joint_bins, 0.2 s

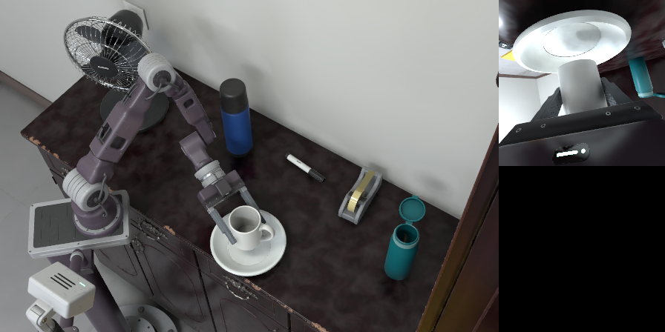R joints -35 46 -20 124 91 -51 -12, 481 -111 96, 41 -81 -42, 89 45 0, 78. Camera 454 -939 1556, 3 57 -82, 99 -15 -6

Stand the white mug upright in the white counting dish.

128 129 128 128 128 128 129 158
